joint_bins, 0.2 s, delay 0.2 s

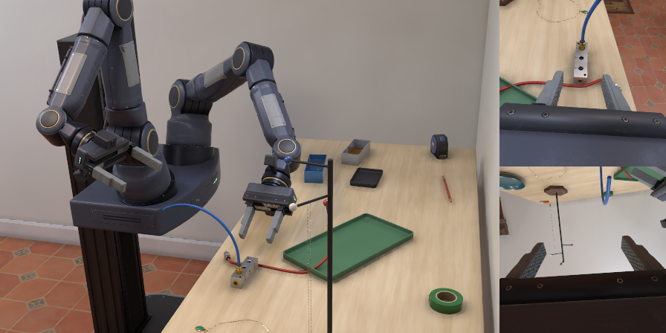R joints 86 -17 -13 131 76 74 47, 226 -486 240, 92 -19 -35, 19 98 -1, 110. L joints -39 74 5 65 58 34 75, 433 -365 64, -11 -84 -53, -99 13 -1, 55. Torso joints 448. Camera 818 -1571 734, -29 88 -37, 96 29 -4

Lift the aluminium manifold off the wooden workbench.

128 128 128 128 128 128 128 255 127 128 126 127 127 129 131 127 128
